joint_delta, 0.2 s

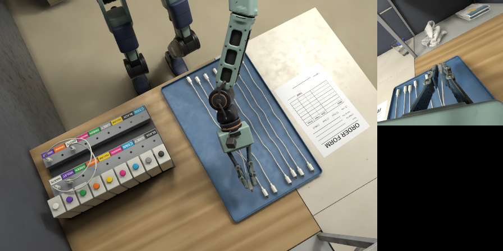R joints -32 84 -47 82 -6 -32 -113, 813 -2 97, 87 -7 -50, -15 -98 -13, 12. Torso joints 391. Base. Camera 827 -225 1160, -23 12 -96, 45 89 0

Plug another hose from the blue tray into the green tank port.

R471413519611496527535488 T499 B500500500
